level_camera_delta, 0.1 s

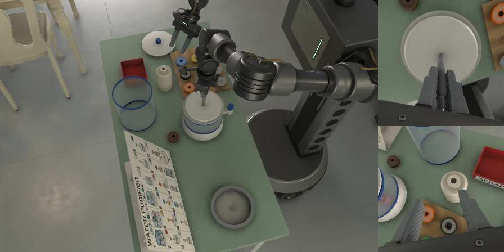R -48 1130 1012, -42 77 -49, -76 0 65, 50. L 61 1127 776, 0 100 0, 35 0 94, 11. Camera 2077, 0 87 49, 100 0 0

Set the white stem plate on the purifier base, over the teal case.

R500500500 L500506500500500500489
